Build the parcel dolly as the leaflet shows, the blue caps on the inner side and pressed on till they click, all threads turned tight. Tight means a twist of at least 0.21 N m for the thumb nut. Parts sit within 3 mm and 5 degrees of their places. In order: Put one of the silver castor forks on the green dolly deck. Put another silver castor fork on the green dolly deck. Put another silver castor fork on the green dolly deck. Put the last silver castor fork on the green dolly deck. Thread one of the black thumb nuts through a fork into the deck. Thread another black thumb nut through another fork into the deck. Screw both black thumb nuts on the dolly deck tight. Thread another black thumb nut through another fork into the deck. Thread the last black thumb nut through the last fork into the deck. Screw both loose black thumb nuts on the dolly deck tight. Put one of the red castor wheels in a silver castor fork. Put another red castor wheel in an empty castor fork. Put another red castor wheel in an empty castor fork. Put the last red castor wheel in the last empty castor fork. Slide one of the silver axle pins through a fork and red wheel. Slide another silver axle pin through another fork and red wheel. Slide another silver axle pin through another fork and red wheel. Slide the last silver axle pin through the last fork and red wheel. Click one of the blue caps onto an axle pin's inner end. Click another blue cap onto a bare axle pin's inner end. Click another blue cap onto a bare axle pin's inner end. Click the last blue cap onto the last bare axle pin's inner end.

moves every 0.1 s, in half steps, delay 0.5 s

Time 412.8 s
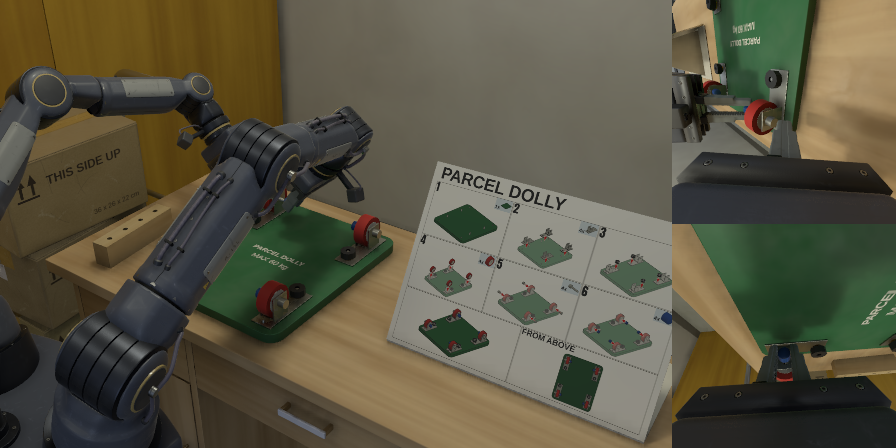C530 R476689593453581535440500420017e471621503 L459689605554575460440567544000e371626578

hold
hold
R496498499 L506498492
R493498502 L508498491
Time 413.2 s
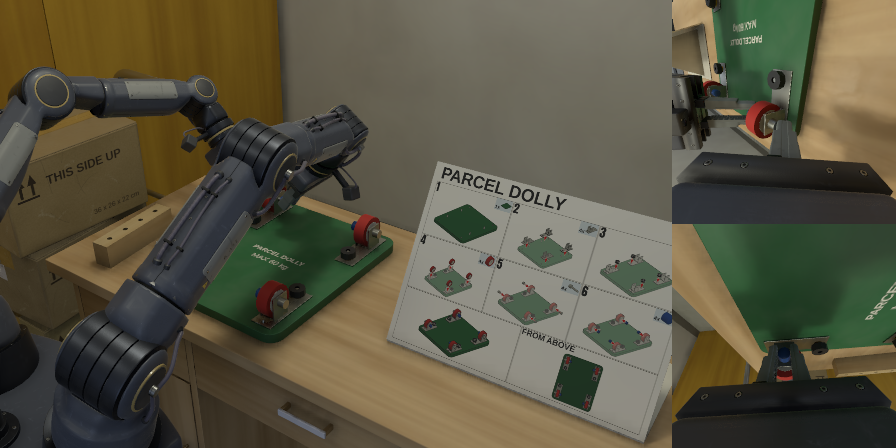C530 R474689595453581535440500420017e470622505 L461689605554575461440566544000e371626578

R491498505 L513498487
R488498506 L515498484498502499500
R484498507 L518498484
R482498509 L519498482
hold
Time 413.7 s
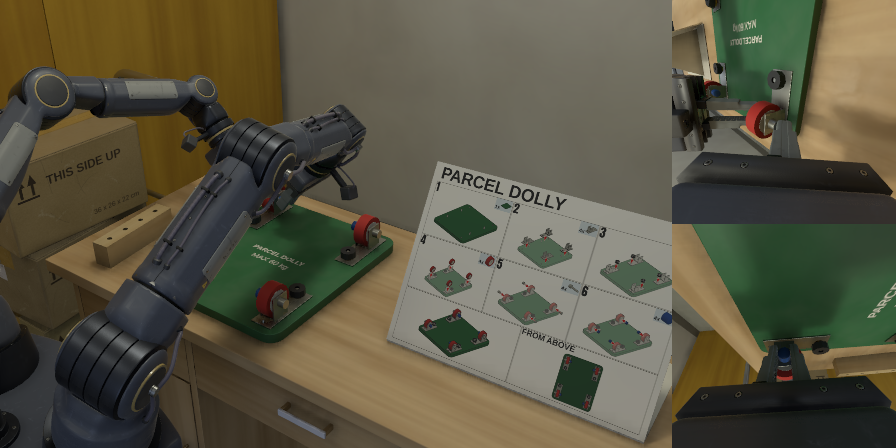C530 R473689595453581535440500420017e470622505 L461689604553575461440566544000e371626578

R485498506 L515498484
R490498502 L510498488
R496498499 L503498493
R501498496 L499498494
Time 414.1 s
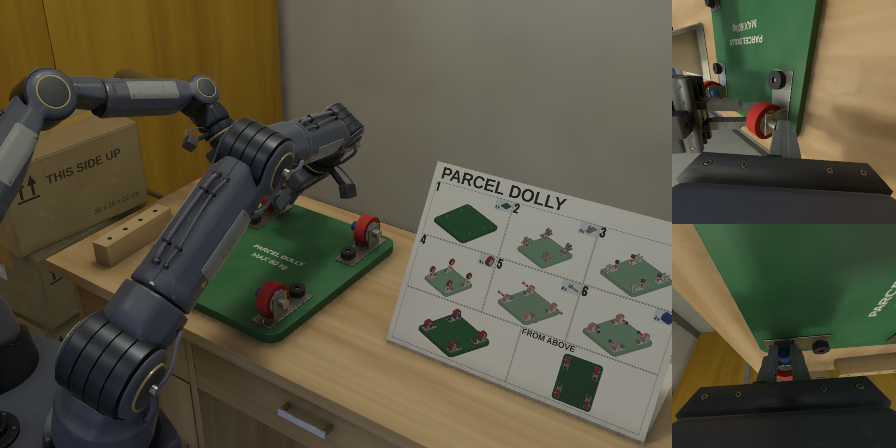C530 R473689596454582535440500420017e470622505 L461689604553576461439566545000e372626578

R503498493 L498498496
L498498496
hold
R505498494
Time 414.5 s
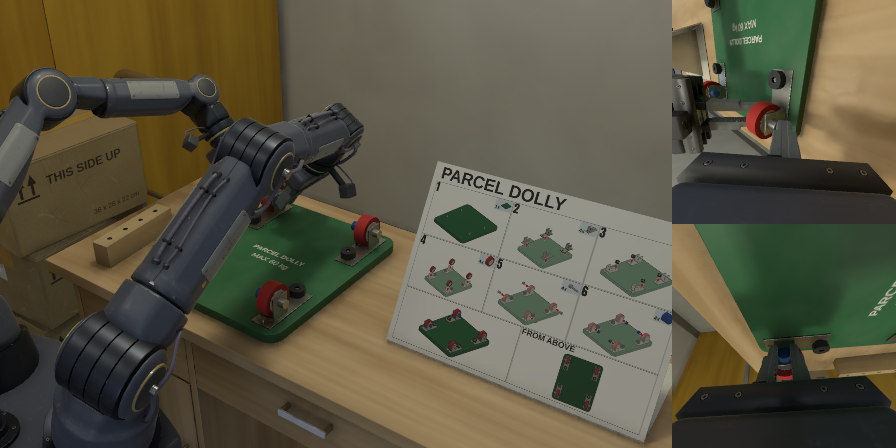C530 R473689596453581535440500420017e470622505 L461689605553575461440566545000e372626578

hold
hold
R503498497498500499513
R501498498
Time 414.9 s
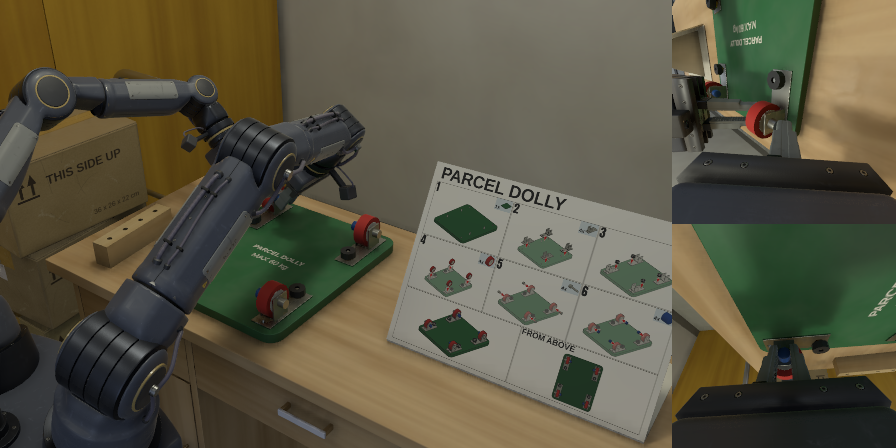C530 R473689595452581535440500420017e470622505 L460689605553574460440567544000e371626578

hold
R500498497
hold
hold
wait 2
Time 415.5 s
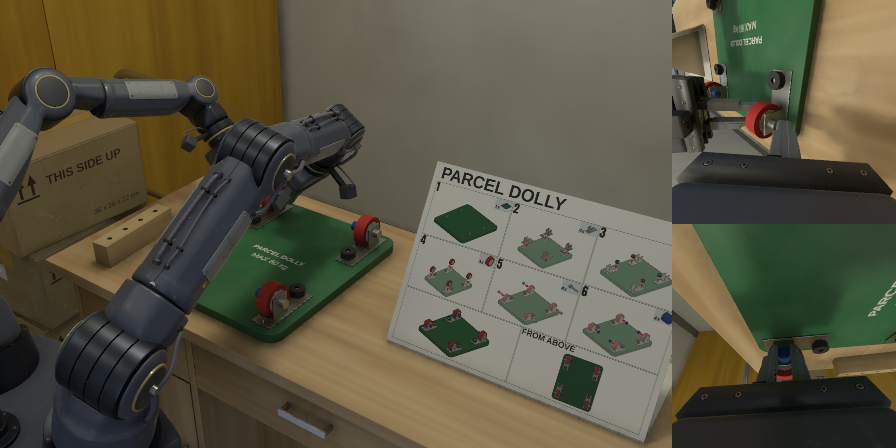C530 R473689595453581535440500420029e470622505 L460689605553575460440567544000e371626578

hold
R501490498 L497490500
R504480495500500500508 L491482505
R513460484500500497500 L473468517506500505500
R524446470495500493500 L454460532512500514500
R546442449485500483500 L431456547521500528500
R566452430476500473500 L411462562531500541500
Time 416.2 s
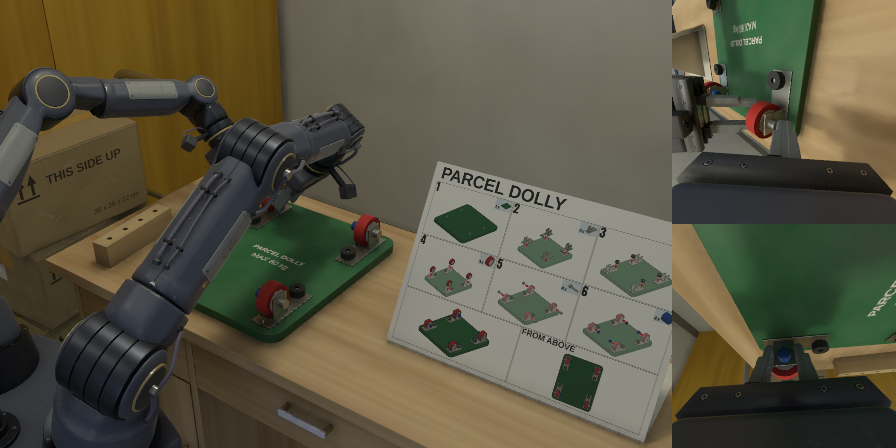C530 R473689595453581535440500420030e470622505 L460689604553575460440567545000e371626578

R590466413466500460500 L396470575538500551500
R606484406459502449500 L391480579540502555500
R620500404452502441500 L395490577538502551500
R626508407451502440500 L410498564530500542500
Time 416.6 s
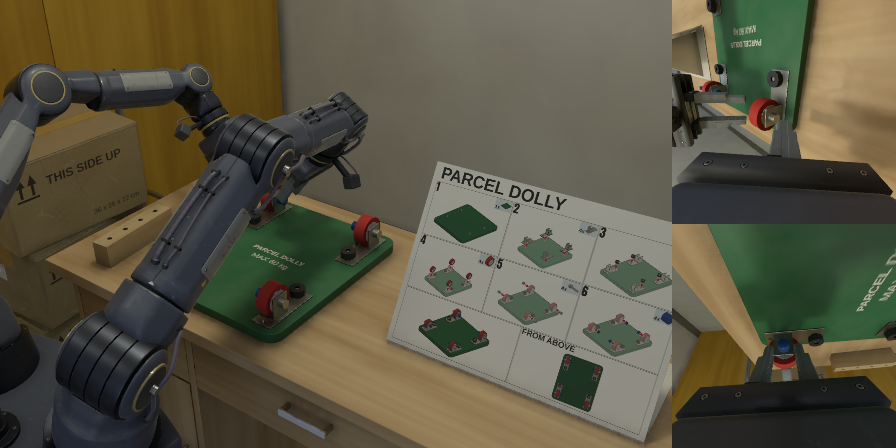C530 R477680591456583533440500420032e469617502 L454682609548580464436560548000e370622576

R627514415451502443500e480526538 L438504542520500526500
R630518417451500440500 L463508524512500514500
R631522423452500438500 L482506509
R630526430452500438500
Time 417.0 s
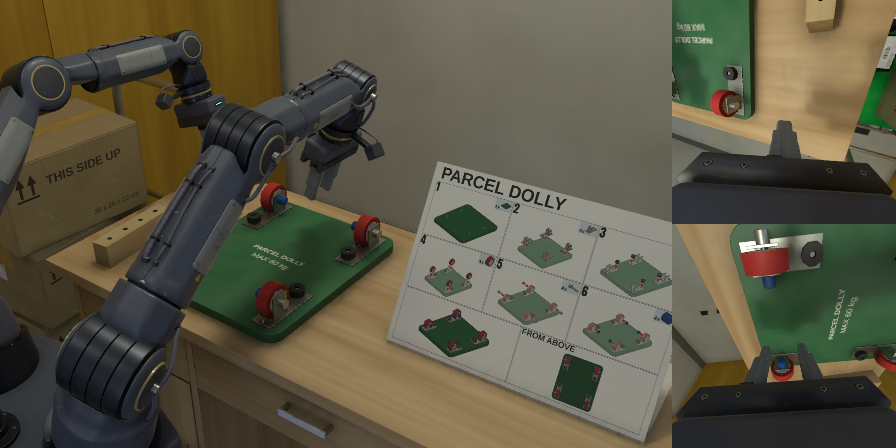C530 R496675574484598510439498421038e465613501 L433677625517598488422521559000e373618571

R631532439452500438500
R631536449454500440500
R614538461460500447500
R594540473468498457500
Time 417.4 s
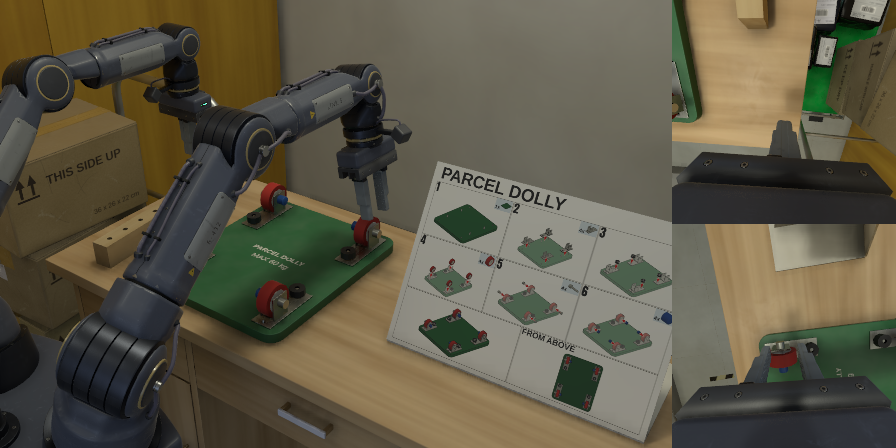C530 R522678557524594477437497422038e462619508 L422678633501600500420500560000e373617571

R562534483478498470500 L498498499
R539526490487498482500
R517512495
R504504498
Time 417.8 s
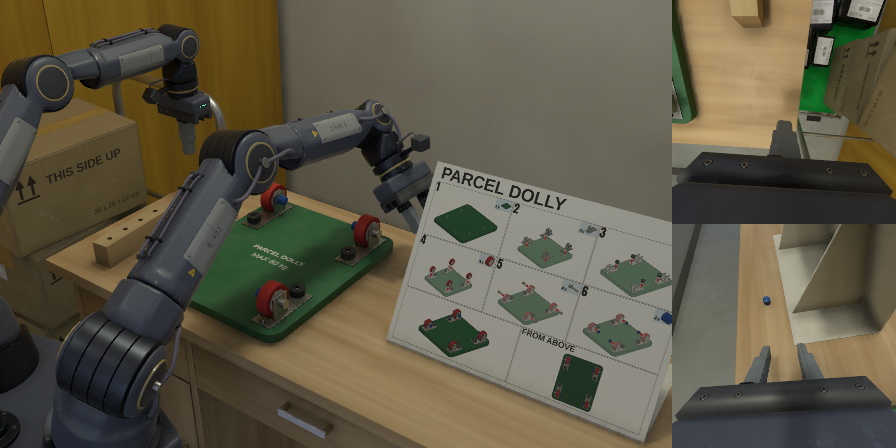C530 R549684545557565450435498424038e465636517 L422678633500600500420500560000e373617571

hold
hold
hold
B500499500
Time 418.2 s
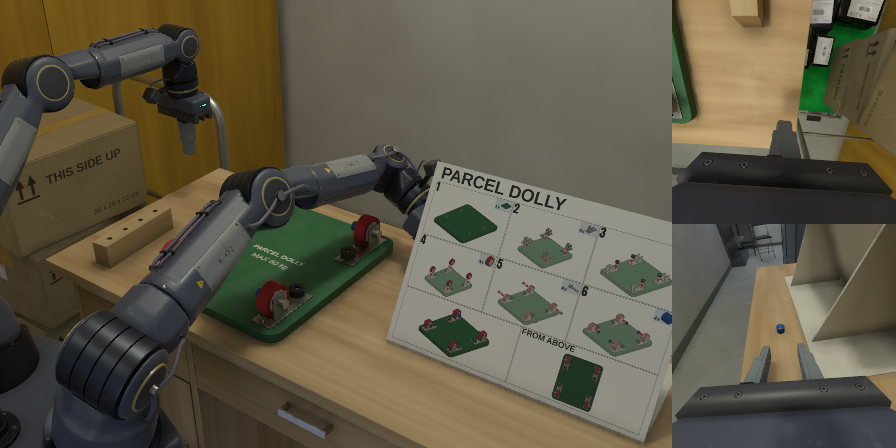C530 R560690543568546443435499424038e468648520 L422678633500600500420500560000e373617571

B500490499
B499475499
B499460499
B499455498
B499460498
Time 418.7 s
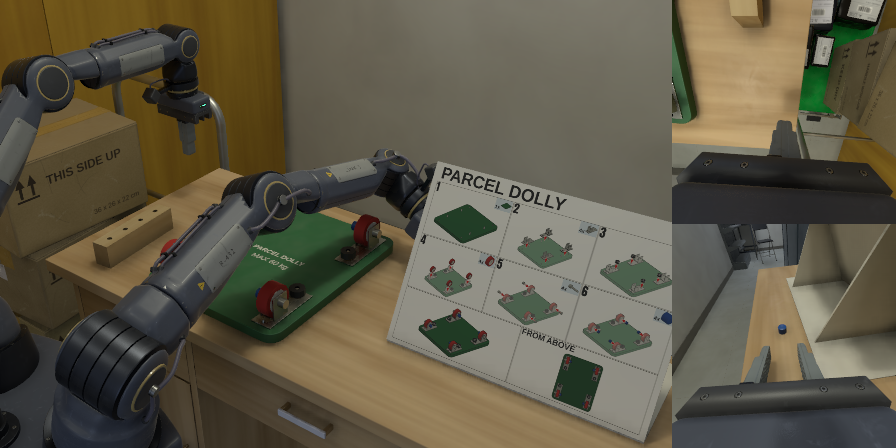C530 R561691543568546443436500423038e468648520 L422678633500600500420500560000e374617571

B499474499
L493500502500500500500
hold
hold
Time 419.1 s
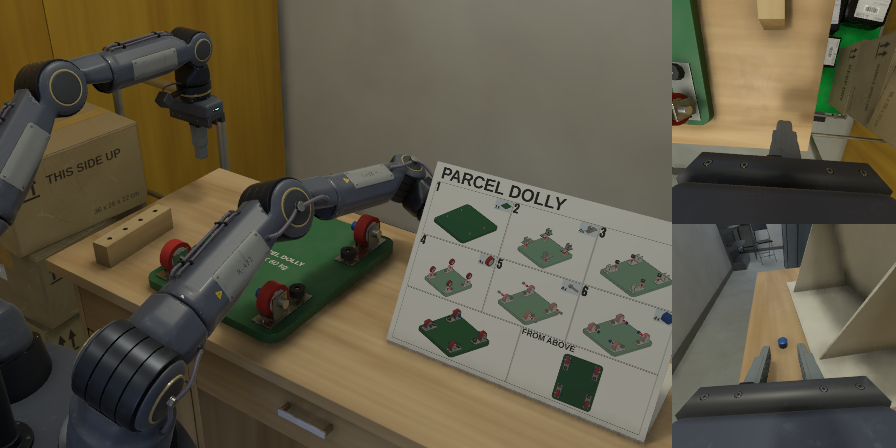C530 R572691533568546442435500424038e479648511 L434678624500600500421500561000e385617562

hold
hold
hold
hold
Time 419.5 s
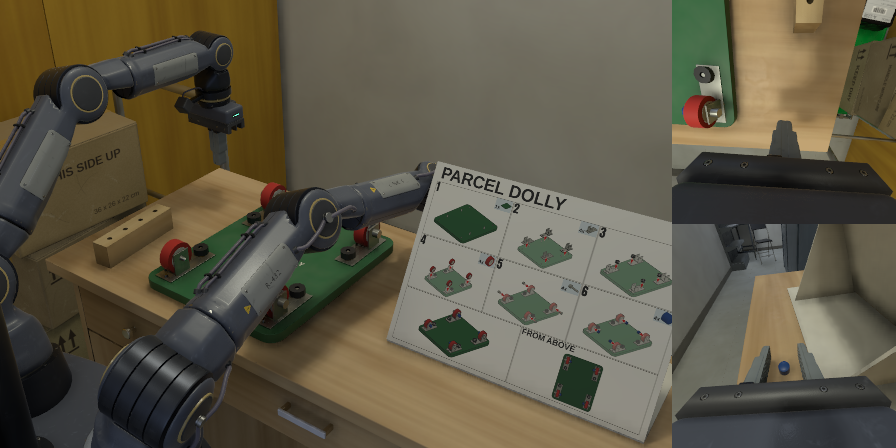C530 R577691529568546442435500424038e484648507 L439678620500600500421500561000e390617558

hold
hold
R497498497
R496498499
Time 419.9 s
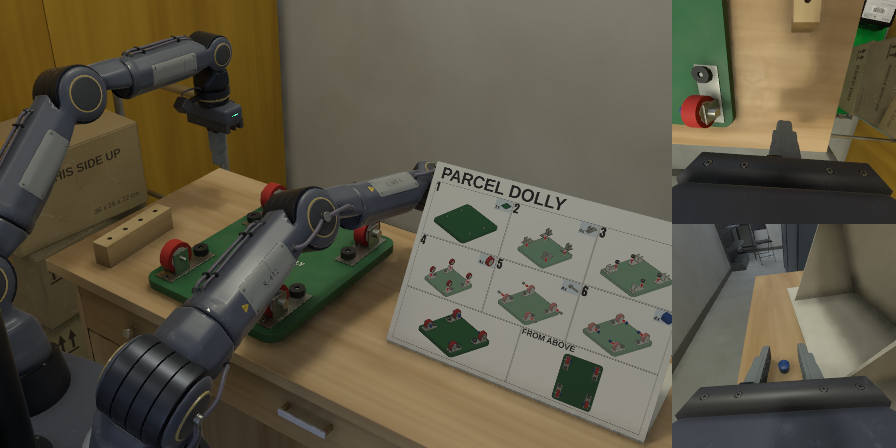C530 R577691529568546442435500424038e485648507 L439678620500600500421500561000e390617558

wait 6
R497498497
hold
hold
hold
hold
hold
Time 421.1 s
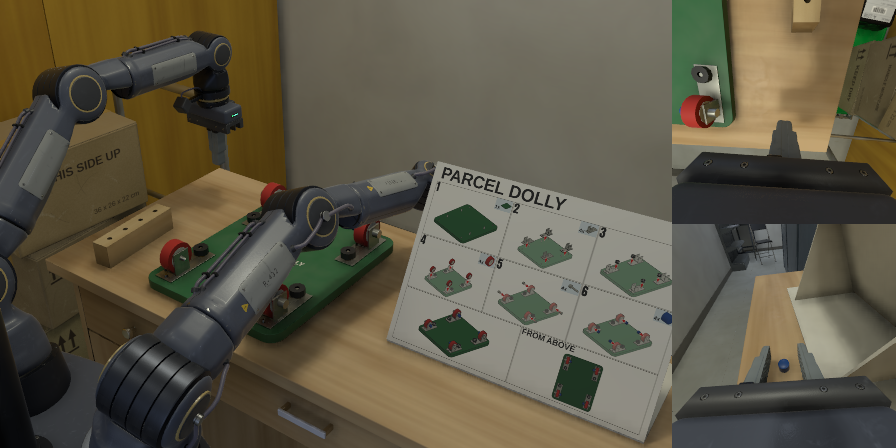C530 R577691529568546442435500424038e484648507 L439678620500600500421500561000e390617558

hold
R498502499
R500508500
R500516500
R500522500
R500524500
R498524499
R498518499
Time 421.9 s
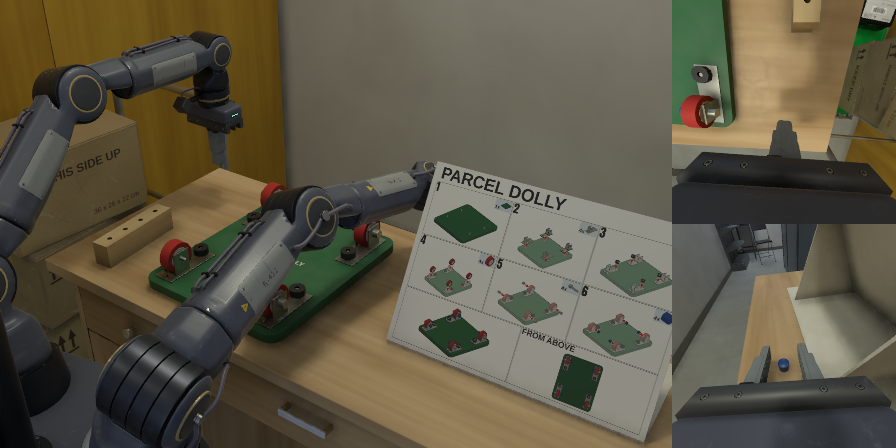C530 R577691529568546442435500424038e484649507 L439678620500600500421500561000e390617558

R498510499
R498502499
hold
R498498496500500500462
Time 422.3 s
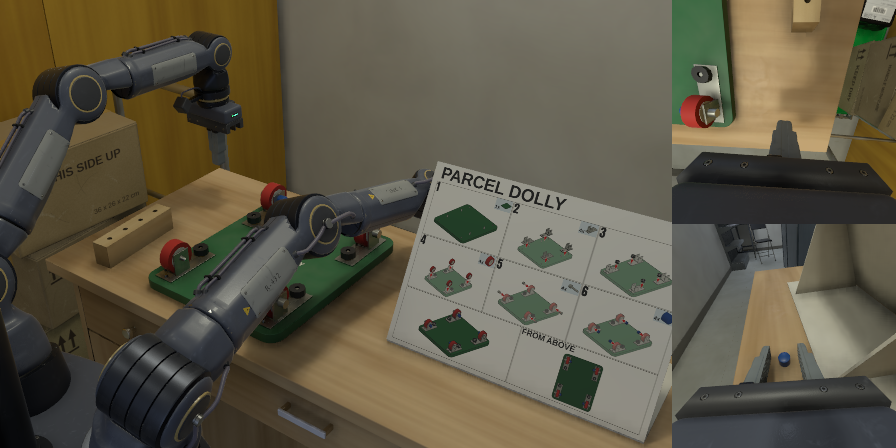C530 R577696530568546442435500424038e485652507 L439678620500600500421500561000e390617558

hold
hold
R498498499
hold
hold
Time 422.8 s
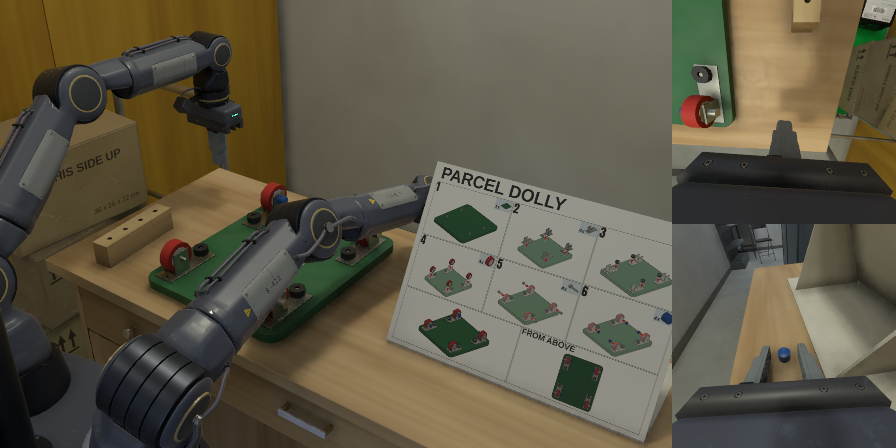C530 R577698530568546442435500424038e485653507 L439678620500600500421500561000e390617558

hold
hold
hold
hold
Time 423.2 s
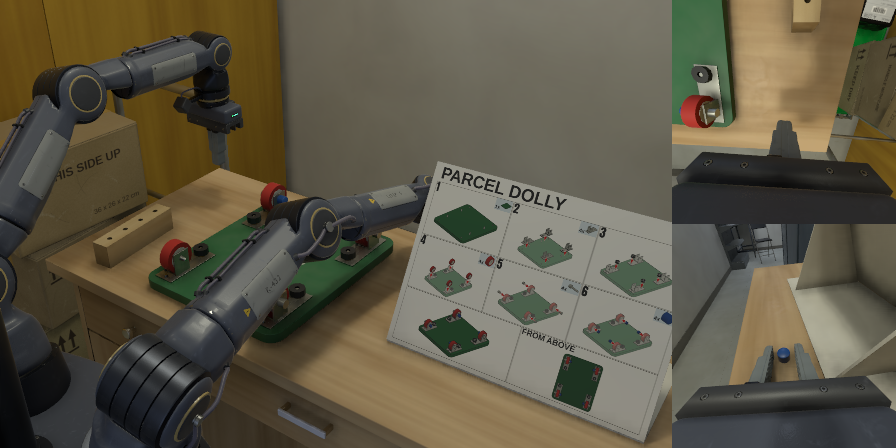C530 R577698530568546442435499424017e485653507 L439678620500600500421500561000e390617558

R497492497
R493480499
R479460507
R461446517
R433442529504500501500
R410444538509500505500
R392452544520502511500
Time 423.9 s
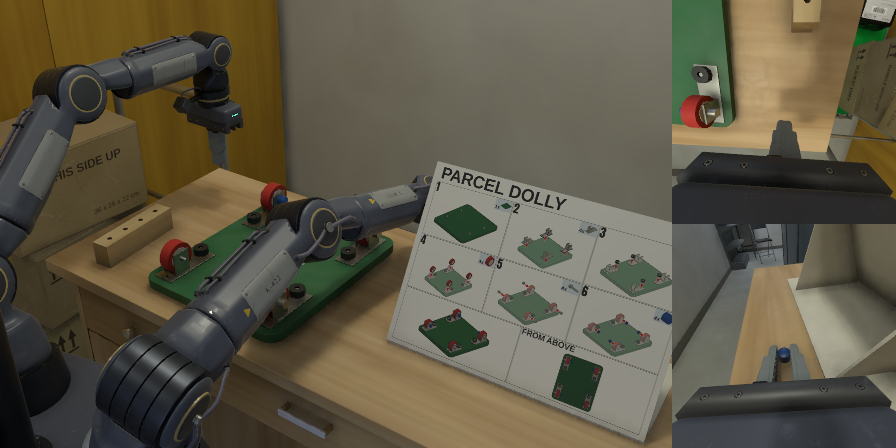C530 R577697530568546442435499424016e485652507 L439678620500600500421500561000e390617558

R383462547532502521500
R379472549546504529500
R373476549555506537500
R369482551563510543500
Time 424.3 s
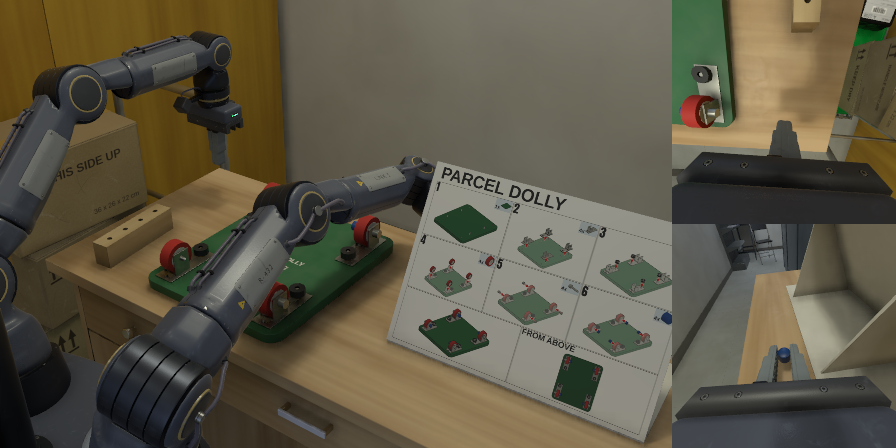C530 R567687535568547443436501424016e476641509 L439678620500600500421500561000e390617558

R368484553565510547500
R368486553561512549500
R363484552558512552500e497438436
R363486549557512554500
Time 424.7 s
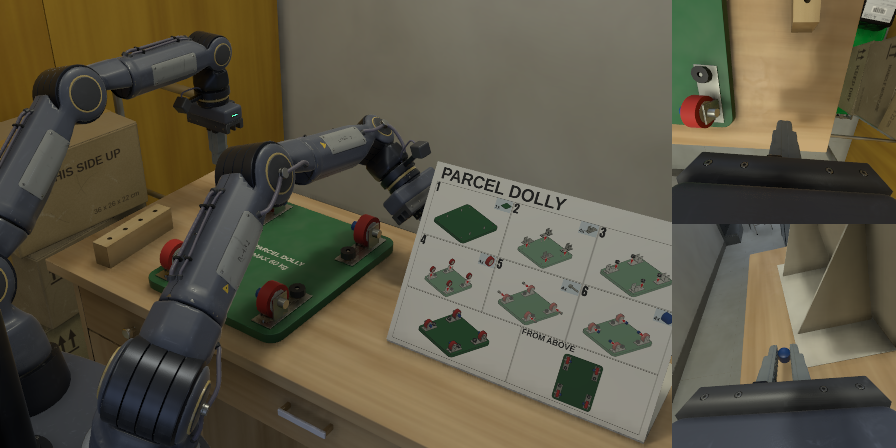C530 R543680545558569457434510426016e466623504 L439678620500600500421500561000e390617558

R359484548556514555500
R360486547551514554500
R364488542544510551500
R377492535534508540500
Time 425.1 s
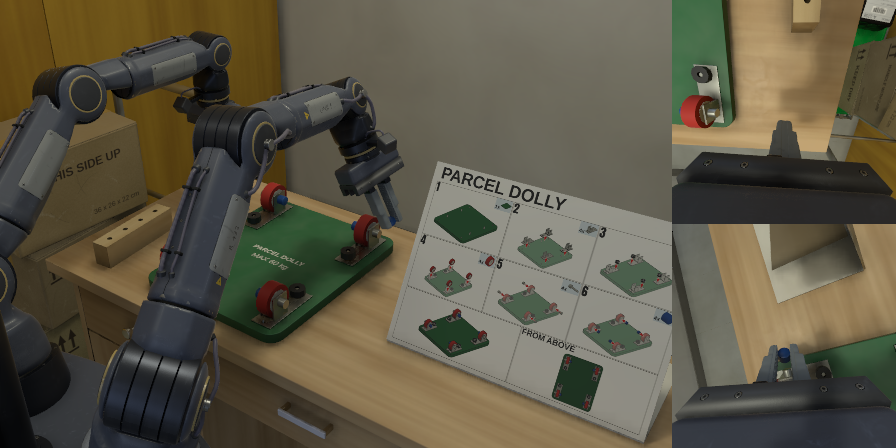C530 R516677556529595491424517437016e464606490 L439678620500600500421500561000e390617558

R396496527523506529500
R427498518513504516500
R454498509
R480498502
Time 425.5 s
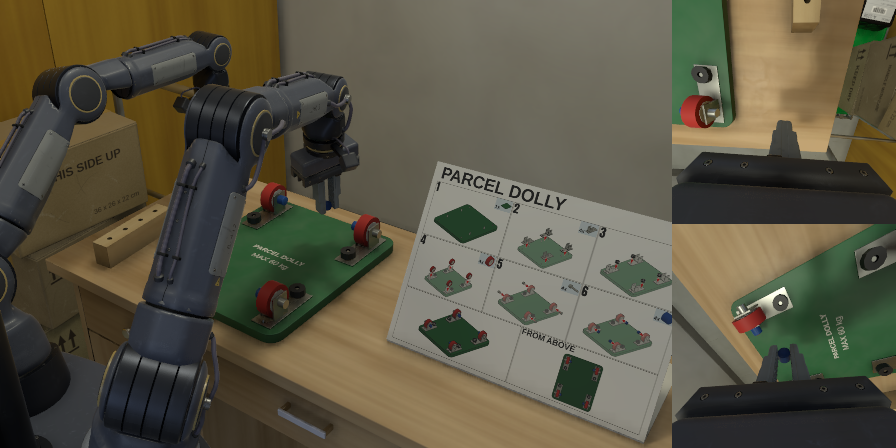C530 R487674566493596526414508449016e466598478 L439678620500600500421500561000e390617558

R493500499
hold
hold
hold
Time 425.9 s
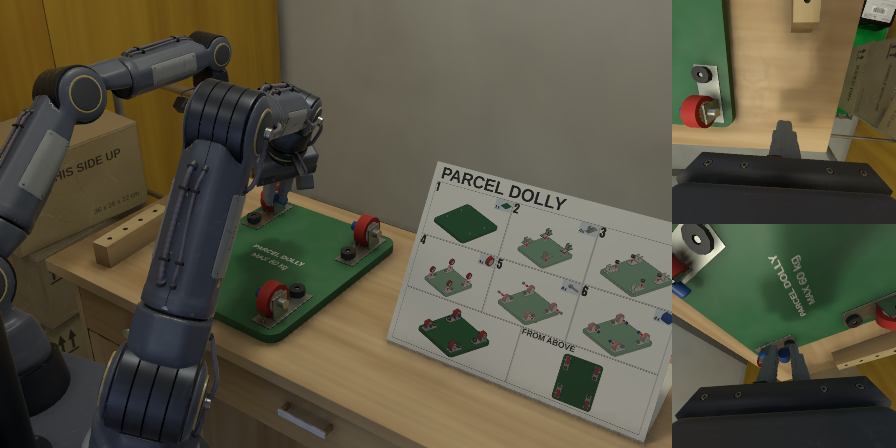C530 R468674571479589540412500453016e465596475 L439678621500600500421500561000e390617558

hold
R501498498
hold
hold
R501500498
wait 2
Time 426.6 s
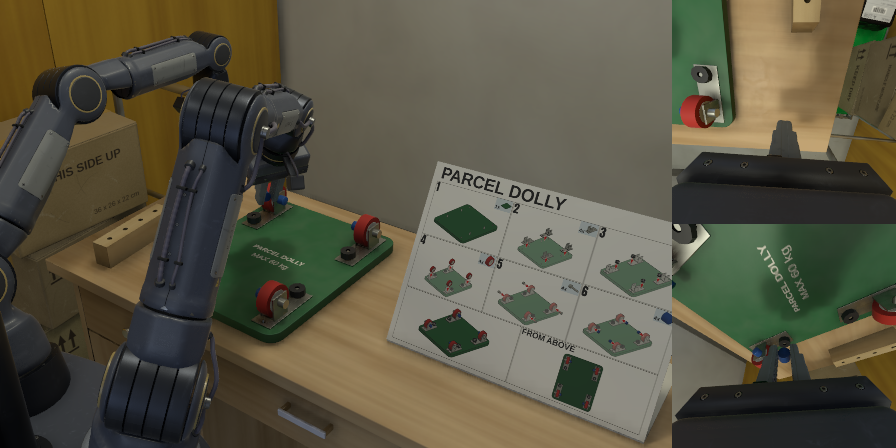C530 R467674572478589540412500453016e464596475 L439678620500600500421500561000e390617558

B499497503
B496489512
B491476525
B486464539
B483453549
R500498497 B480445559
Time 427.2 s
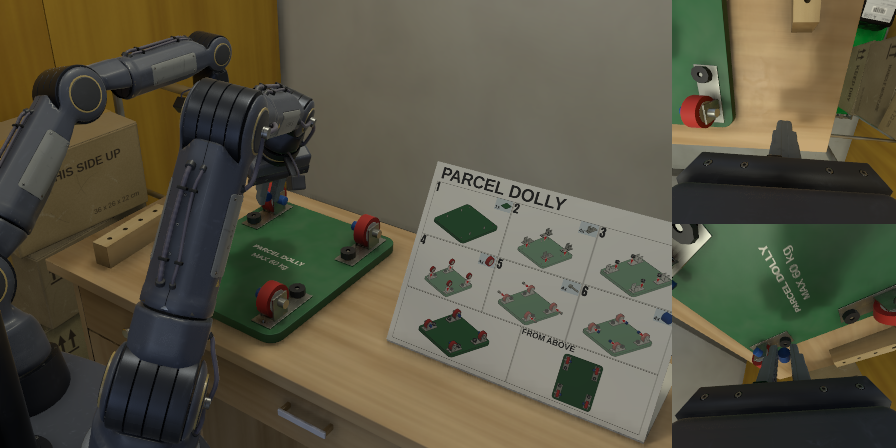C530 R467674572478589540412500453016e465596475 L439678620500600500421500561000e390617558

B479441563
B479439566
B479437567
B480442561
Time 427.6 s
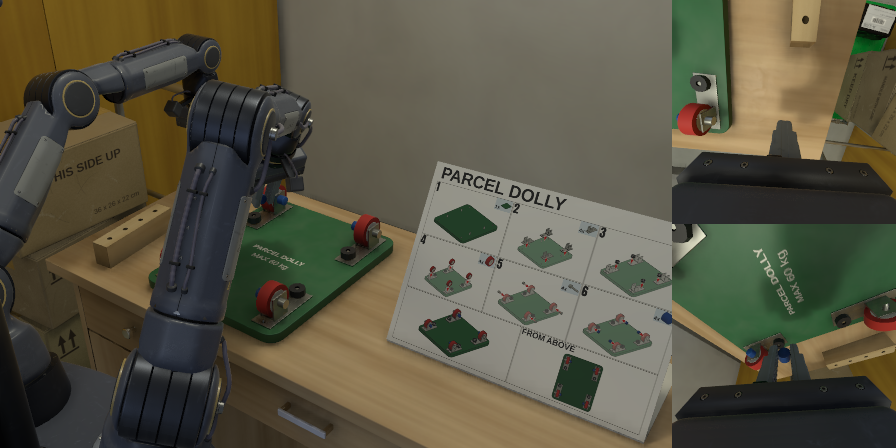C530 R463674568475589538416500446016e470596470 L431678614500600500416500554000e388617545

B481448555
B485458545
B488468534
B493482520
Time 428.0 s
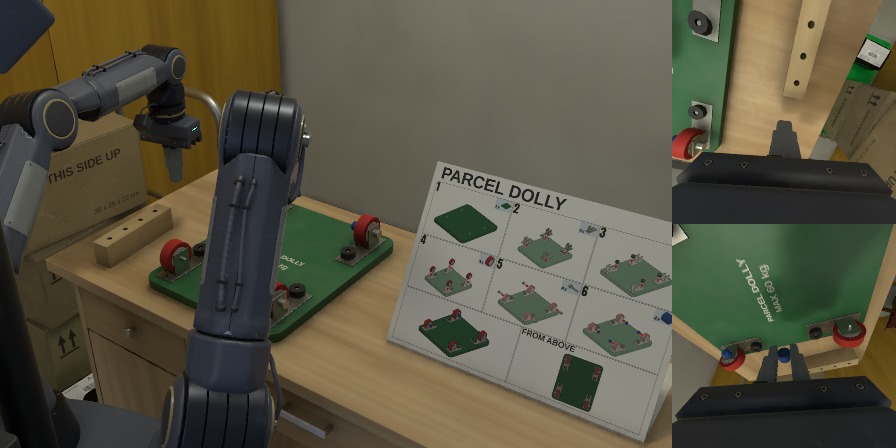C530 R457674557469589533427500431016e481596463 L416678597500600500407500538000e387617522

hold
hold
hold
hold
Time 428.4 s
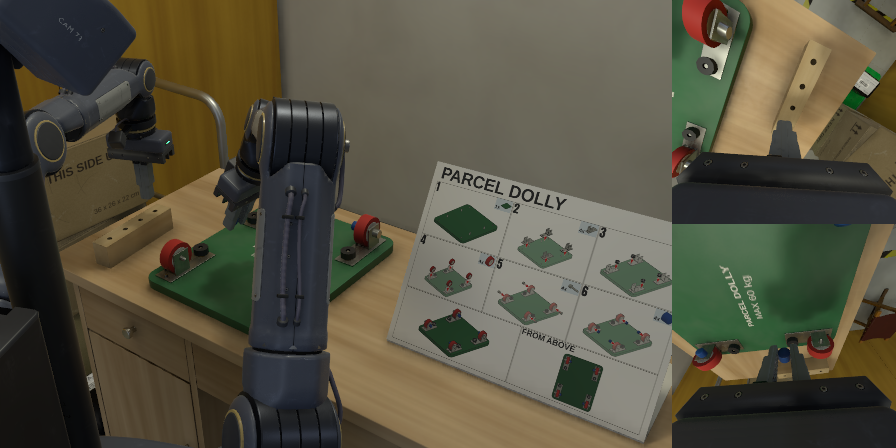C530 R453674548464589528438500421016e491596459 L408678582500600500403500524000e389618504

hold
hold
hold
R489500494 L503494490498504496500
